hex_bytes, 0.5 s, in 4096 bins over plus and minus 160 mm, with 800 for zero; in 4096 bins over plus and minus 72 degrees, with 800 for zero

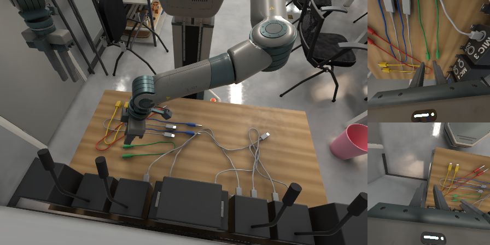R -422 490 496, -2 99 -17, 99 0 -13, 30. L -208 610 309, -41 91 -6, 12 0 -99, 27. Base. Camera 693, 0 85 52, 100 0 0

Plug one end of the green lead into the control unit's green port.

800800800800800800C337F97FE806800800800CA7800800800
